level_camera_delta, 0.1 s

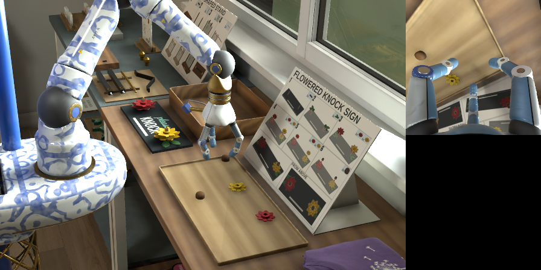R 55 854 1582, -1 100 0, 70 0 71, 66, tips 0 -41 147, 35 20 146, -35 20 147. Base. Camera 930, 1 46 89, 100 -2 0

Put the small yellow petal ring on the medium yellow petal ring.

R527514456500499499501t500500500i500500500m500500500 B500500500
